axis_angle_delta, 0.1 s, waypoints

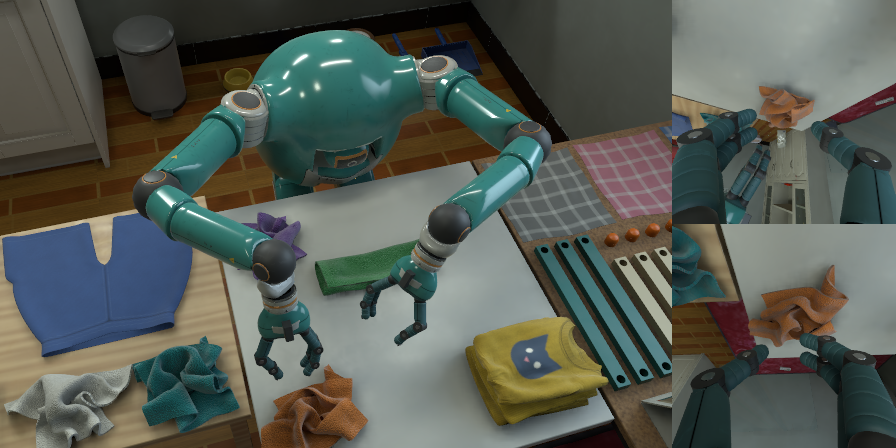R 674 -268 922, 38 0 -93, -1 100 0, 34, tips 0 -26 146, 12 25 147, -12 25 147. L 640 -78 930, 26 -53 -81, 89 46 -1, 60, tips 0 39 145, 12 -38 147, -12 -38 147. Base. Camera 1166 -357 1993, -58 19 -79, 29 96 2

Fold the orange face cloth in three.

right position: -0.9 -0.4 -1.6; rotation: -0.29 0.72 0.62 3.2; gripper: 3.1; thumb: 0.0 0.1 -0.1; index: 0.0 -0.1 -0.1; middle: 0.0 -0.1 0.0
left position: 0.0 0.0 0.0; gripper: 6.0; thumb: 0.0 0.0 0.0; index: 0.0 0.0 0.0; middle: 0.0 0.0 0.0
base: 0.0 0.0 0.0
